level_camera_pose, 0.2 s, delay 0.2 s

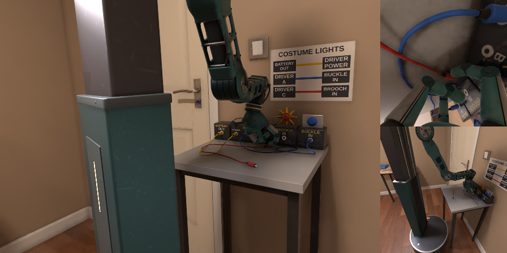R 278 267 966, 39 90 17, 82 -43 37, 36, tips 0 29 107, 21 12 137, -21 12 137. Base. Camera 273, -1 18 98, 100 5 0
R570567491539590517582457537036t500500500i500500500m500500500 B500500500

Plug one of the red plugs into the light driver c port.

R570569492539590517582457537035t500500499i500501500m500501500
